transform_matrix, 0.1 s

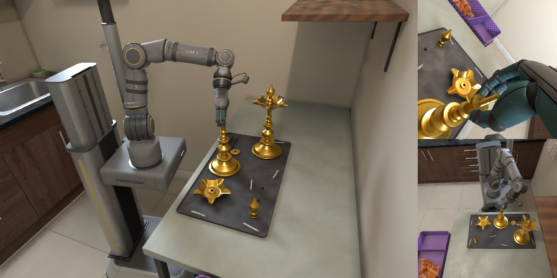R 392 -2 210, 0 0 -100, -7 -100 0, 19, tips 13 23 104, 20 56 105, 6 55 105. Base. Camera 543 -799 660, -21 81 -54, 98 21 -6
matrix: 0.998 -0.071 -0.003 0.392 -0.071 -0.998 -0.001 -0.002 -0.003 0.001 -1.000 0.210; gripper: 0.019; thumb: 0.013 0.023 0.104; index: 0.020 0.056 0.105; middle: 0.006 0.055 0.105
base: 0.000 0.000 0.000

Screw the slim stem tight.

matrix: 0.885 -0.465 0.000 0.392 -0.465 -0.885 -0.004 -0.002 0.002 0.003 -1.000 0.210; gripper: 0.004; thumb: 0.015 0.033 0.102; index: 0.019 0.050 0.104; middle: 0.005 0.050 0.103
